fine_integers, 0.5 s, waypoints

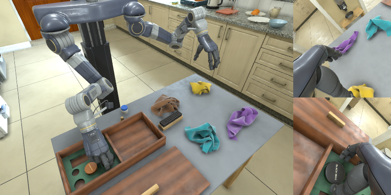R 586 -235 57, 0 0 -100, 100 0 0, 66, tips 15 7 125, 24 86 126, 6 89 125, -10 40 66, -22 39 59. L 474 389 229, 0 0 -100, -100 0 0, 96, tips 15 12 123, 21 -106 124, 4 -106 125, -13 -107 122, -28 -104 102. Base. Camera 975 -264 654, -65 39 -65, 53 85 -3
58626,-23472,5742,22215,22212,31,6566,1547,687,12463,2414,8633,12573,573,8875,12485,-988,4024,6581,-2166,3943,5929,47403,38914,22921,22219,-22180,0,9600,1507,1202,12308,2108,-10567,12423,399,-10621,12530,-1252,-10690,12154,-2812,-10438,10222,0,0,0

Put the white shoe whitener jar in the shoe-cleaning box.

58523,-23473,9817,22215,22227,-3,6488,1554,653,12460,2411,8653,12573,660,8806,12569,-991,4013,6575,-2085,3872,5987,47385,38917,22923,22229,-22191,4,9600,1507,1202,12308,2108,-10567,12423,399,-10621,12530,-1252,-10690,12154,-2812,-10438,10222,-18,-18,0
